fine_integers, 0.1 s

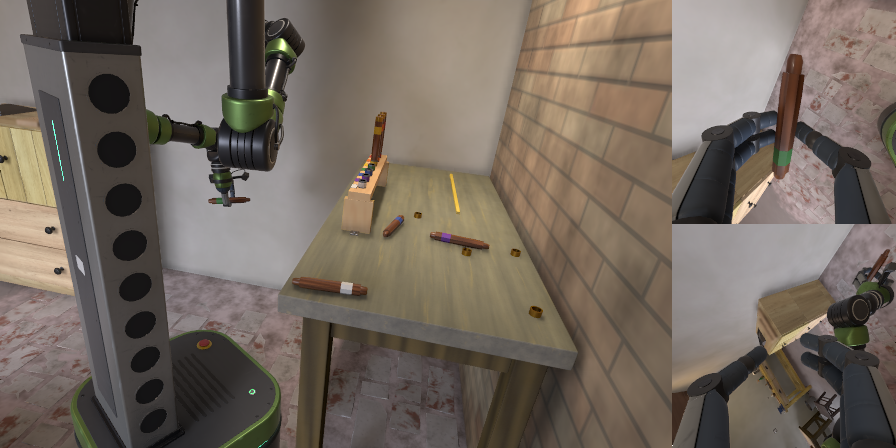R 340 187 1132, 3 84 -54, -22 -52 -83, 36, tips 0 -27 146, 12 26 147, -12 26 146. L 363 302 674, 42 38 -82, -49 -67 -56, 15, tips 0 18 145, 12 -14 145, -12 -14 145. Base. Camera -362 -863 1181, 68 61 -39, 69 -72 8
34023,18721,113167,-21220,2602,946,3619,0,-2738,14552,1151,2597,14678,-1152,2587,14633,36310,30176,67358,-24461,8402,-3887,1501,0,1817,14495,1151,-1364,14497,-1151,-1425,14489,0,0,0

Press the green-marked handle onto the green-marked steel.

34009,18715,113181,-21214,2603,946,3593,0,-2710,14546,1151,2613,14602,-1152,2663,14681,38719,28201,69867,-22440,10324,-4513,0,0,-139,13697,1151,332,13704,-1152,134,13832,-13,10,1
